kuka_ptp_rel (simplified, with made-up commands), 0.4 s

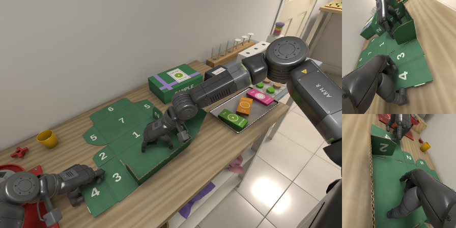R joints 114 25 -122 95 99 -28 10, 524 -11 15, 1 1 -100, 54 84 1, 64, tips 15 -9 123, 15 97 126, 6 44 74, -10 40 66, -22 39 60. L joints 83 54 -78 83 112 -66 -54, 531 242 12, 1 -3 -100, -25 97 -3, 33, tips 16 -13 109, 16 -77 108, 6 -44 74, -10 -40 66, -22 -39 60. Torso joints 228. Base. Camera 167 178 585, 57 -43 -70, -63 -77 -4

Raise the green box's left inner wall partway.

R: PTP_REL {A1 0.09, A2 -0.22, A3 0.02, A4 -0.12, A5 0.06, A6 -0.10, A7 0.10}
R: GRIP(54.8)
L: PTP_REL {A1 8.34, A2 -7.45, A3 -4.99, A4 -0.47, A5 -8.67, A6 -9.21, A7 11.83}
L: GRIP(14.8)
L: SET_thumb({thumb_x 0.3, thumb_y -2.4, thumb_z -1.6})
SET_base({forward 0.0, left 0.0, turn_left -0.07})
